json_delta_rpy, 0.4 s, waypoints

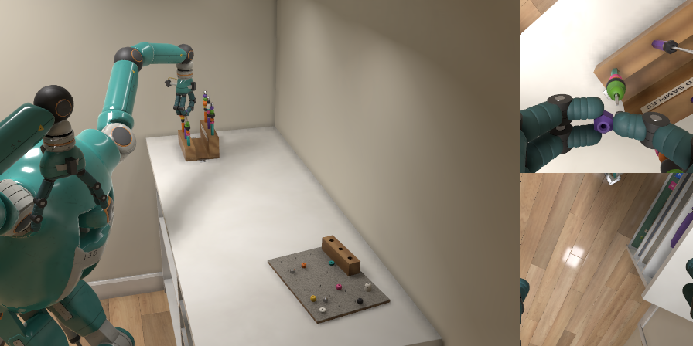R 278 -284 1166, -1 0 -100, 47 88 0, 126, tips 0 -75 146, 12 74 147, -12 74 147. L 68 784 988, 0 -2 -100, 12 99 -2, 6, tips 0 13 129, 12 -10 130, -12 -11 130. Base. Camera 971 -1208 1772, -26 86 -43, 96 29 0

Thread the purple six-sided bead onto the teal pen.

{"right": {"position": {"x": -0.4, "y": 0.0, "z": -0.3}, "rotation": {"roll": -0.1, "pitch": -0.1, "yaw": -0.2}}, "left": {"position": {"x": -1.5, "y": 9.1, "z": -3.0}, "grip": 0.00, "thumb": {"thumb_x": 0.0, "thumb_y": -2.1, "thumb_z": -0.8}, "index": {"index_x": 0.0, "index_y": 1.4, "index_z": -0.8}, "middle": {"middle_x": 0.0, "middle_y": 1.3, "middle_z": -0.8}}, "base": {"forward": 0.2, "left": -0.2, "turn_left": 0.0}}
